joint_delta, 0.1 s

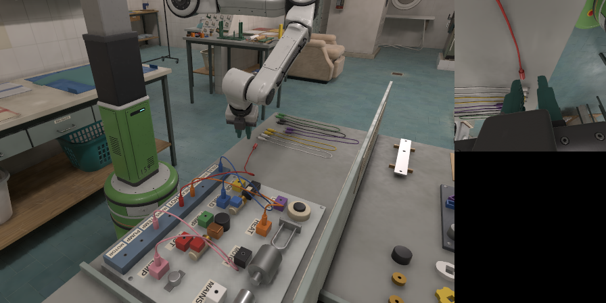R joints -19 92 128 113 -86 -79 -20, 595 -71 102, -13 44 -89, -96 -28 1, 22. Torso joints 562. Base. Camera 1000 -837 535, -45 73 -50, 85 52 -1

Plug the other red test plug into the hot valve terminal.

R504464534468543459545500 T502 B500500500
